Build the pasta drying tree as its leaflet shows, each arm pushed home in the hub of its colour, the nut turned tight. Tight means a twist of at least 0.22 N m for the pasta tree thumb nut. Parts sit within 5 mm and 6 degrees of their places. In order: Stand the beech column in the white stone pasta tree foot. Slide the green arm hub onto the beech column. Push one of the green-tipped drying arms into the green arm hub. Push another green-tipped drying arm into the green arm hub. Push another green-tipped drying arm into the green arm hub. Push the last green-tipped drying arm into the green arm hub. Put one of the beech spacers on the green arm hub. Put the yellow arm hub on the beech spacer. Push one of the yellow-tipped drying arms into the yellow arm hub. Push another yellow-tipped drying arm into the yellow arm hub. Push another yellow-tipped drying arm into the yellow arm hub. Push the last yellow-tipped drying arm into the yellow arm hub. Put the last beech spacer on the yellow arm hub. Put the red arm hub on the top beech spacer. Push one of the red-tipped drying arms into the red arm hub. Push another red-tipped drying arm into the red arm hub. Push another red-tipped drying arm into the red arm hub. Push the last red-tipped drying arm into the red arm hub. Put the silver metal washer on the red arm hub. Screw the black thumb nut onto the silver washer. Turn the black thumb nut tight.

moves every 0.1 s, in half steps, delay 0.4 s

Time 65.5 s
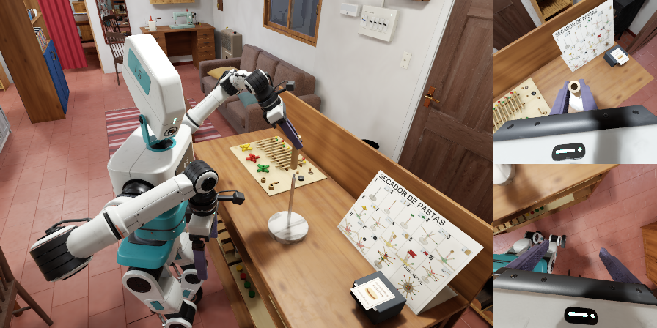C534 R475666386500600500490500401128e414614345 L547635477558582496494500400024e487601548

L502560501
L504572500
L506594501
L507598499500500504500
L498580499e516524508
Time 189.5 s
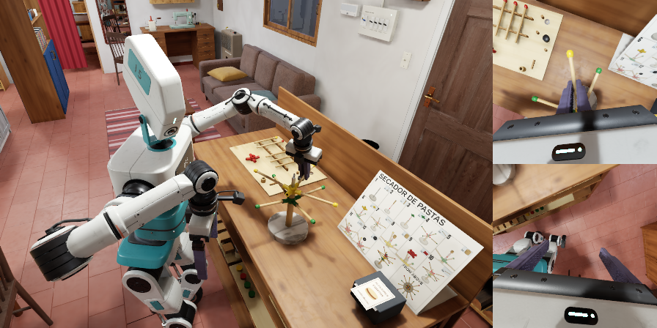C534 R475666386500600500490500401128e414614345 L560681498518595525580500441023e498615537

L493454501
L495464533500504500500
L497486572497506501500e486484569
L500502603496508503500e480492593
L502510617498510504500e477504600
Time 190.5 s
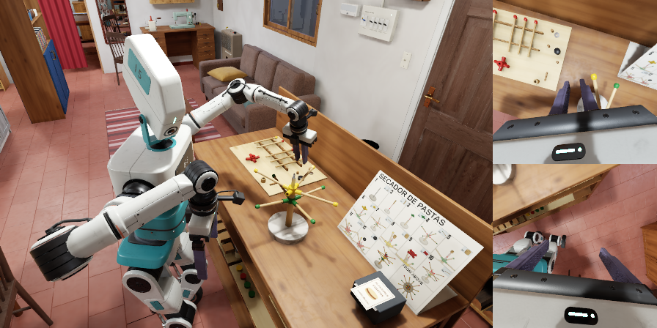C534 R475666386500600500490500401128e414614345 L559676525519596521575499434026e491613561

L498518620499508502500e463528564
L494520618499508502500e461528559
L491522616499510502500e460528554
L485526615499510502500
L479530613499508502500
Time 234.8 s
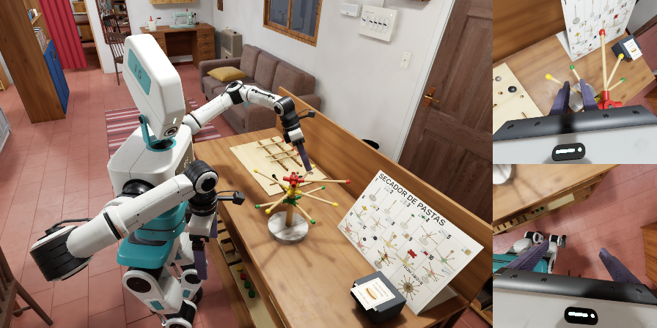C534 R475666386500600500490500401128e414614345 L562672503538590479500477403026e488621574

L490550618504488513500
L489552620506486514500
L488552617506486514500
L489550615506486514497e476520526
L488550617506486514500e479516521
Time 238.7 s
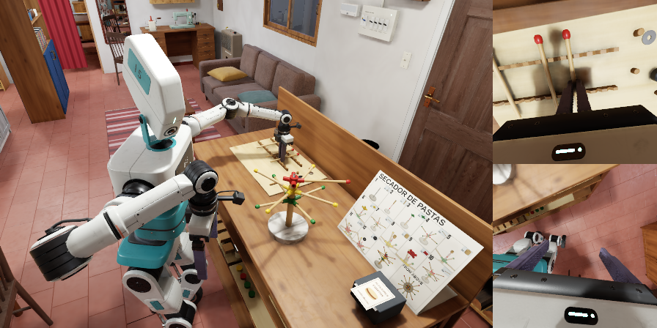C534 R475666386500600500490500401128e414614345 L550733608500600500544500410009e479648593

L498436410493472496500e479468510
L497438400491470496500e486470506
L497438395491468496500e490474502
L497438395491468496500
L497438395493470496500
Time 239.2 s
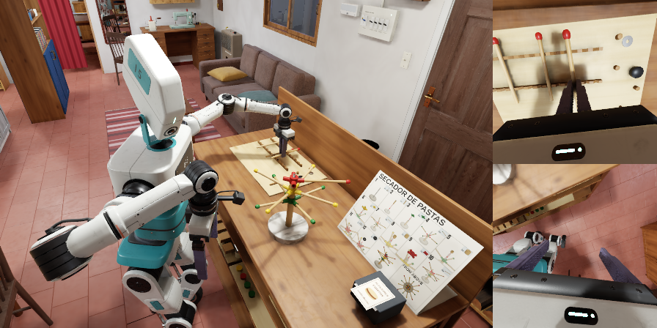C534 R475666386500600500490500401128e414614345 L550718597503600499554497416009e473641597

L499436394493470496500
L498436396492468494500e510470485
L498438396492468494500e513464479
L497438398491468496500e518464473
L498438396491470496500e521464468
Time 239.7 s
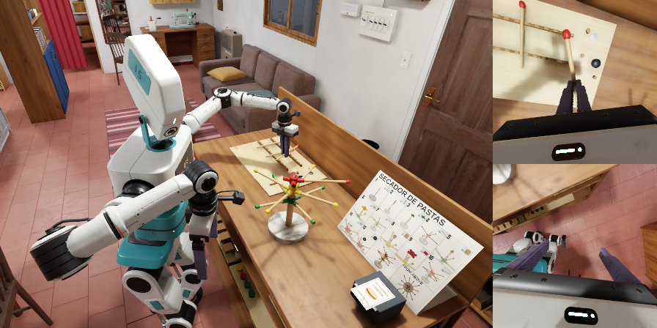C534 R475666386500600500490500401128e414614345 L550700568509599494576489436009e473634595

L498438396492470494500e523462462
L497436398492468494500e524458456
L497436398492468494500e523456449
L498440401492470494500e523456445
L498462414494474495500e521466450
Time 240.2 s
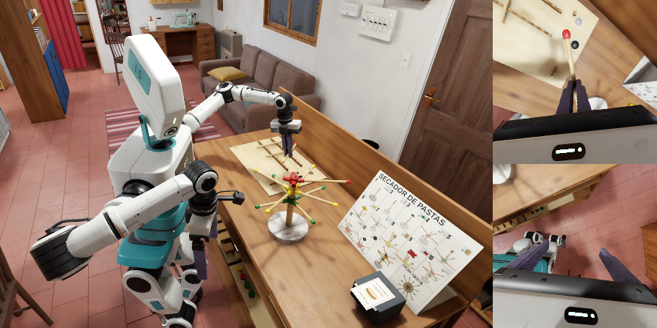C534 R475666386500600500490500401128e414614345 L550681536518598491592480466009e478624587

L498486432496480496500e515478461
L499506457496490498500
L500518478
L500518491
L500512496
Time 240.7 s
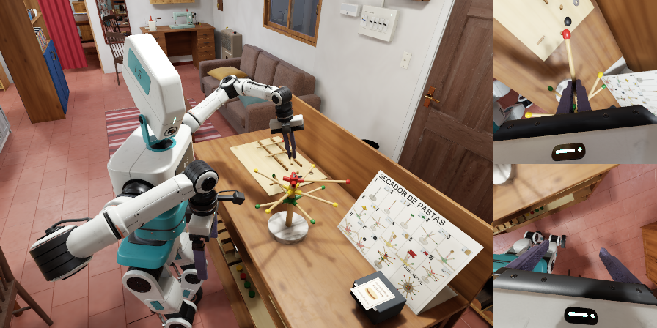C534 R475666386500600500490500401128e414614345 L549669513525597492596475491009e484613573

hold
hold
L500500500
hold
hold
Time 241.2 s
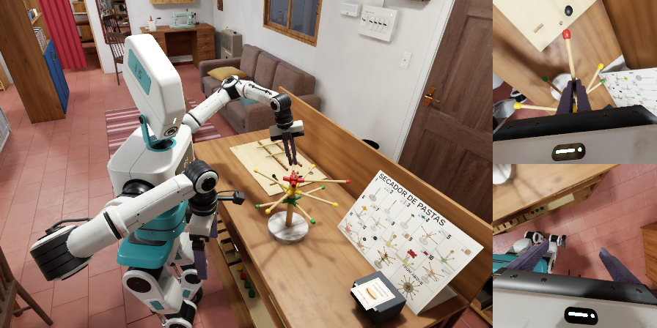C534 R475666386500600500490500401128e414614345 L549672508525596491596474494009e486614572

L501500494498504499500
L503500490498506499500
L503500490
L500500491
L499500493
L498502495
L499504497
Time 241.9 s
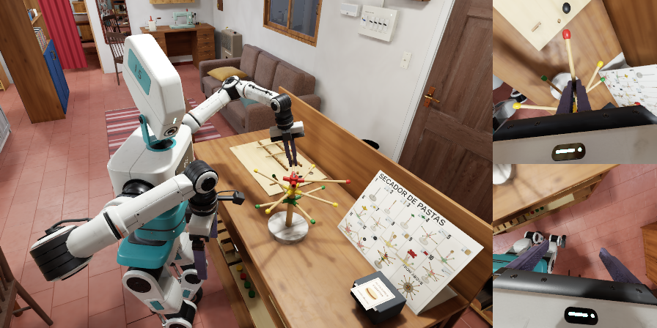C534 R475666386500600500490500401128e414614345 L549672506525596490596474491009e486614571

L499506497
L500504500503500499500
L500502500507500499500
L499494497519500498500
L500486496526500497500
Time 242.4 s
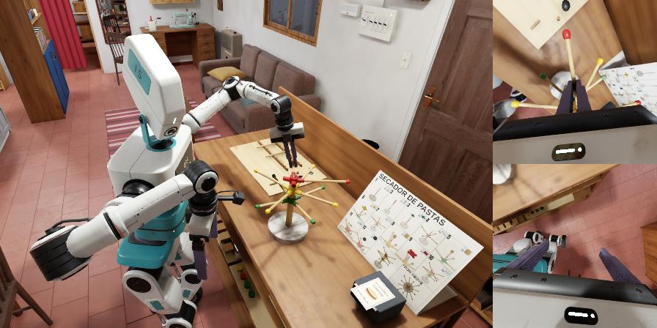C534 R475666386500600500490500401128e414614345 L549673505525596490596474491009e487614571

L499484488526500497500
L496488485520500496500
L496494485510500498500
L498498486
L500500487500500500500
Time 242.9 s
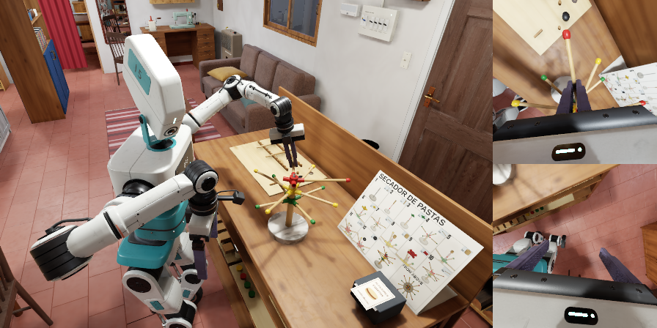C534 R475666386500600500490500401128e414614345 L549670503527596508596474486009e489610561

L501500489
L499500493
hold
hold
hold
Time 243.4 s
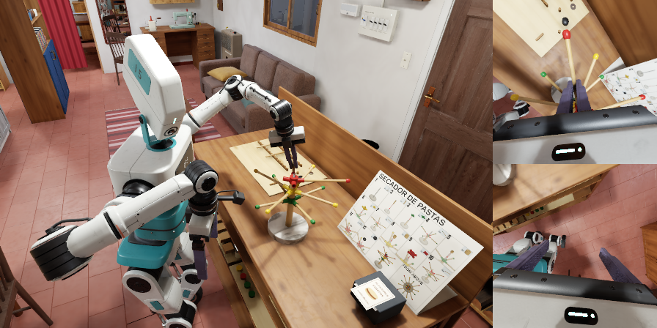C534 R475666386500600500490500401128e414614345 L549670500527596511596474486009e490608556

hold
L500500496500500500517
hold
hold
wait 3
L496488500e493490501
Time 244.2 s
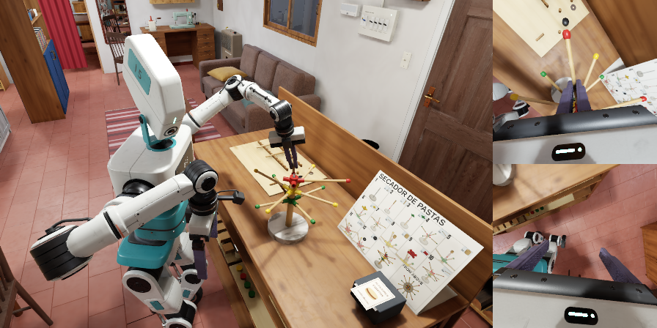C534 R475666386500600500490500401128e414614345 L549670500528595511596474486009e490608555

L488464501e487480500
L479460516499504502500e482484518
L468482546501512503500e476496553
L458506575502518505500e468512582
L452524595504520506500e460526598
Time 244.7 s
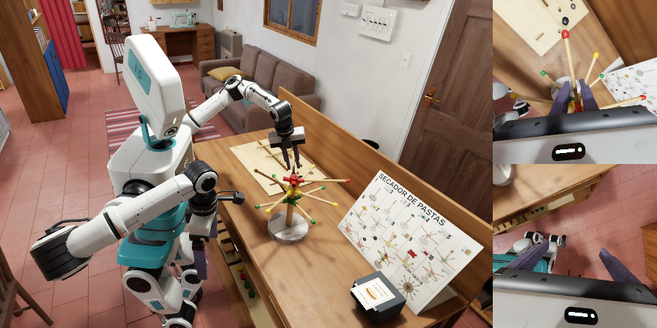C534 R475666386500600500490500401128e414614345 L547666499528595511596474486026e489606555

L457536604504522506500e455538603
L466542608503522508500e452548599
L477544607503522508497e453552584
L491542598505522507500
L501540592506522505500
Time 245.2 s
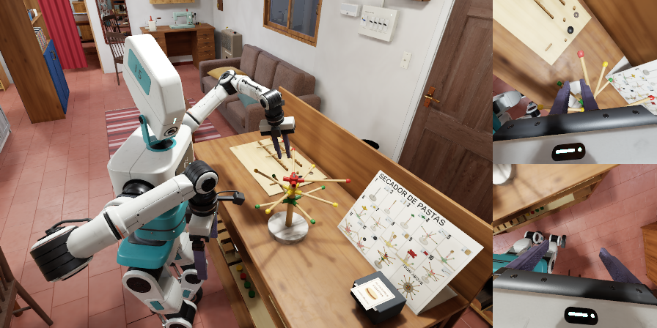C534 R475666386500600500490500401128e414614345 L536668520526596508593477470026e479611578

L507542593506522505500
L513548598506522505500
L520550602507522504500e468540533
L522550603507522504500e468538529
L522552603507522504497e473534522
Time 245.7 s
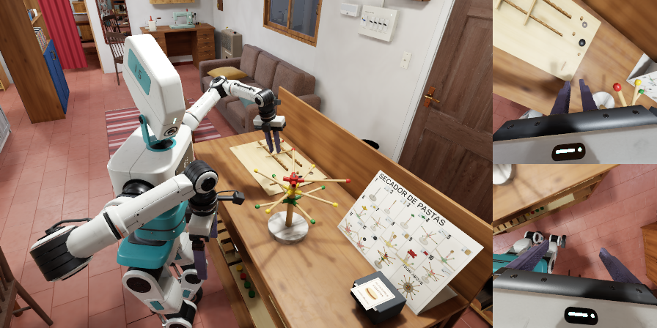C534 R475666386500600500490500401128e414614345 L534679545523597506586483452023e467625597

L523552606505522503500e479528516
L526552605505522503500
L524550604507524504500
L523552606507524504500
L523552606505522503500
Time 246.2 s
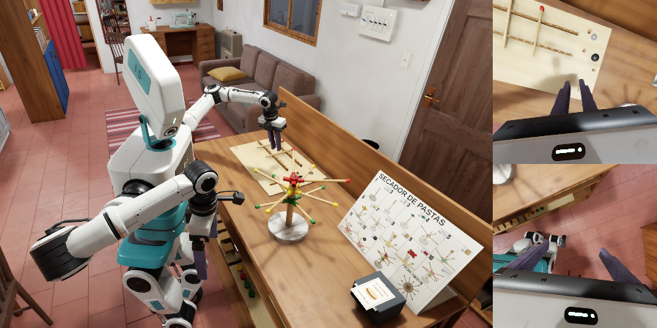C534 R475666386500600500490500401128e414614345 L539693573519598506574489433023e459636604

L524552604505522503500
L526550600507524504497
L524552595508524502500e537502485
L520550572506518501500
L513542540
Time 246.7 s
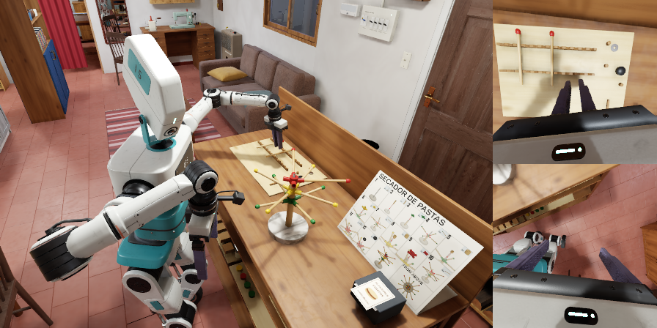C534 R475666386500600500490500401128e414614345 L545708603517598506558495418020e459641604

L508534515
L504522504
L504510502e502512501
L502504501500502500500
hold
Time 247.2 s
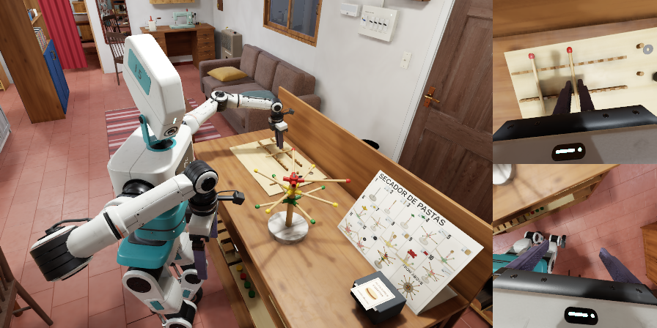C534 R475666386500600500490500401128e414614345 L549722623515599507545500411017e467643601

hold
hold
hold
L503518499
L503534499
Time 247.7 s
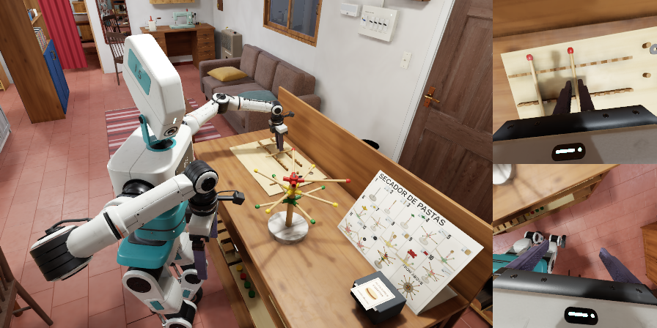C534 R475666386500600500490500401128e414614345 L549724623516598507544500410017e467645601

L503538499
L503534499
L500522500
hold
hold
L500498500501498498483
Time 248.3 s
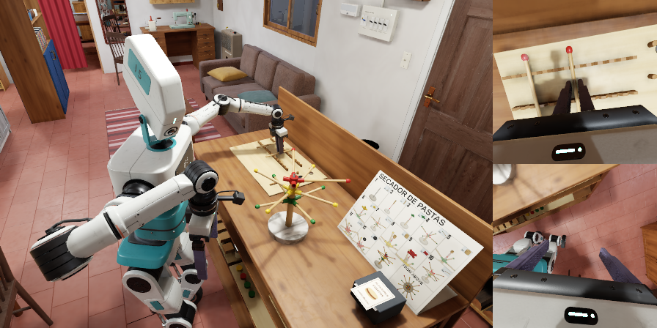C534 R475666386500600500490500401128e414614345 L550731623515599507544500410017e469647600

hold
L499500502500500500500
hold
hold
hold
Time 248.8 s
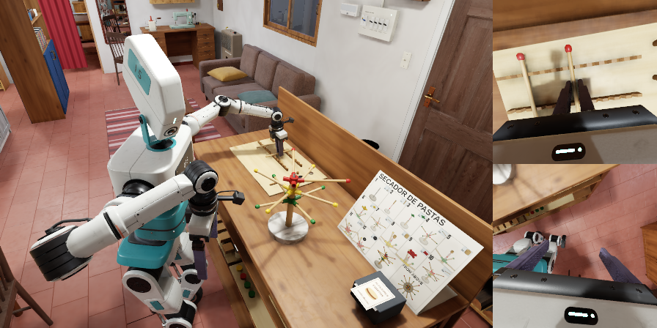C534 R475666386500600500490500401128e414614345 L550732623516598508545500411017e468648600

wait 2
L500474496
L499444488500502500500
L498430463502514501500
L497426436504526502500
L497424418504532502500e481472506
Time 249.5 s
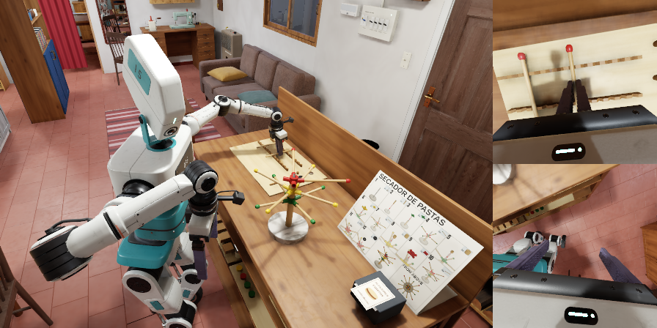C534 R475666386500600500490500401128e414614345 L550732623516598508545500410009e468647601

L494424410504534502500
L494424405504536502500
L494424405504536502500
L496422406504536502500
L497422404504534502500
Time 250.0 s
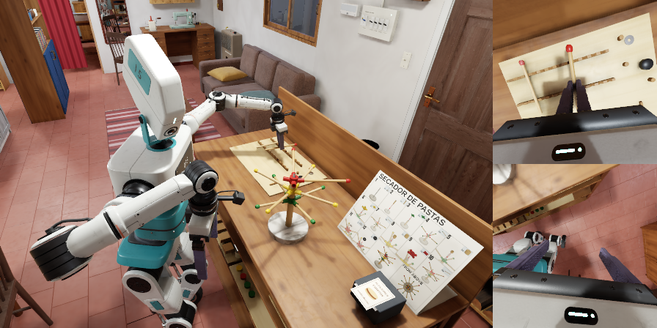C534 R475666386500600500490500401128e414614345 L549709605518598507522503403009e462641603

L495424403504534502500e521462479
L494424405504536500500
L496422406504536500500
L496424406504536502500
L496424406504534502500
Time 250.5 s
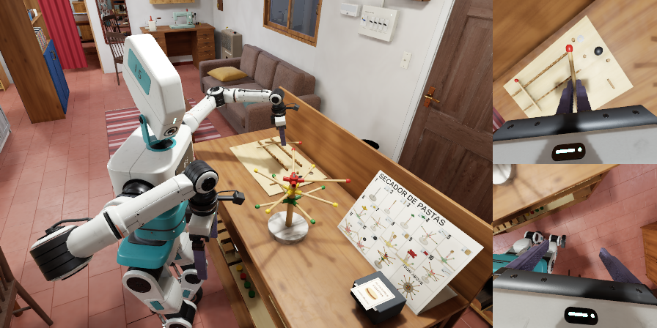C534 R475666386500600500490500401128e414614345 L548690581520598506492507401009e465633600

L496426406504534500500e531450455
L495434403504536500500e529450452
L494442401504536500500
L496452397504534500500
L497462395504534500500
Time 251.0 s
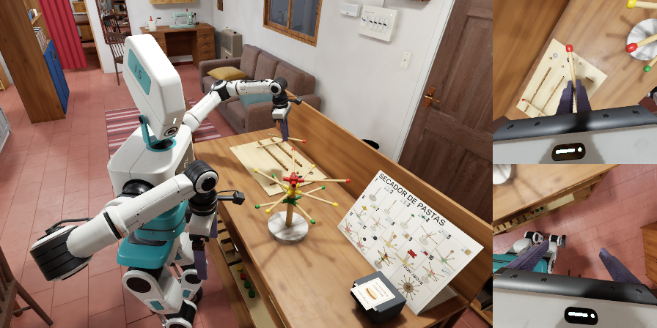C534 R475666386500600500490500401128e414614345 L547666552521598503455512411009e473622590

L496474393503536499500e529472443
L495484390502536496500e523476445
L497494386500534496500e527484442
L496506384500534496500e528490440
L495514381500536496500e527492437
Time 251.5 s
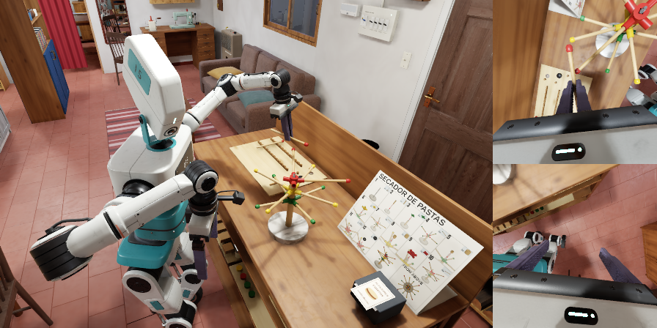C534 R475666386500600500490500401128e414614345 L546654526521598501430516430009e482612575

L494518378502536496500e528498431
L494520378502534496500e527502424
L496520379500534496500e523504422
L496518379500536496500e519506418
L493520380501536494500e516510414
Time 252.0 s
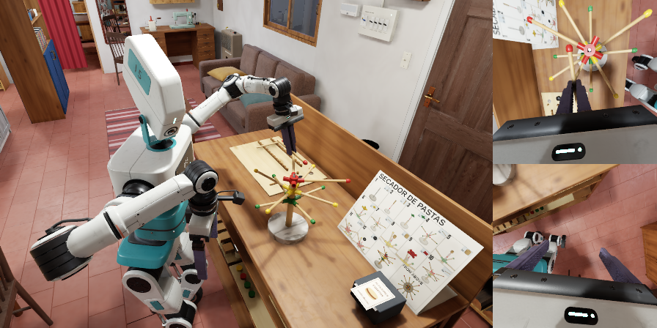C534 R475666386500600500490500401128e414614345 L545655494524597495412520458009e490608556

L494520378501536494500e512514410
L496520384500534496500e506518407
L497528404500530496500e504520426
L497534434500524496500
L500534469499512497500
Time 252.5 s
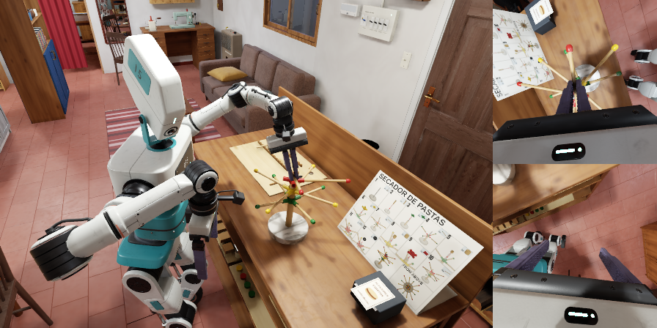C534 R475666386500600500490500401128e414614345 L543661456525596488403524494009e496611531

L503528495
L501520503
L500512504500500500500
L501506503
hold
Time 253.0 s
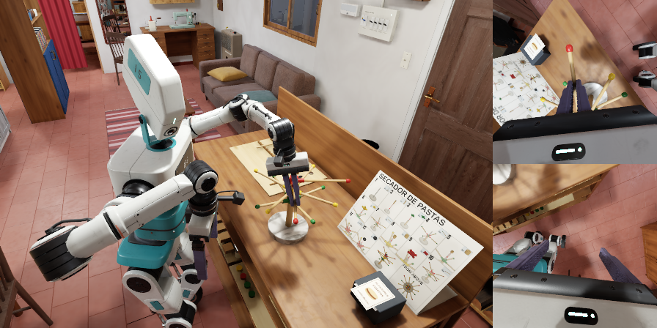C534 R475666386500600500490500401128e414614345 L543669441524596484404526511009e497616520

hold
hold
L500500504500498500500
L500498509
L499498511499498502500
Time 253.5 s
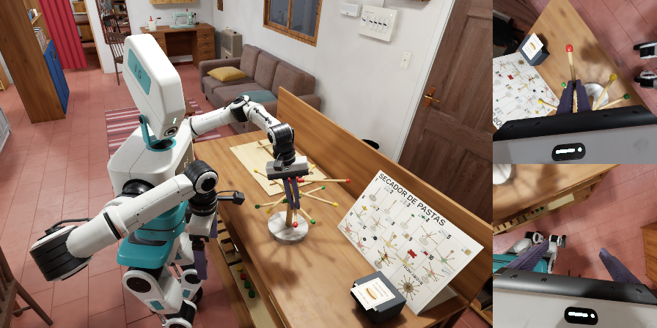C534 R475666386500600500490500401128e414614345 L543671441524596484404526511009e498617521

L500500509
L499502506
L500502504
L501504503
L501508503503500499500
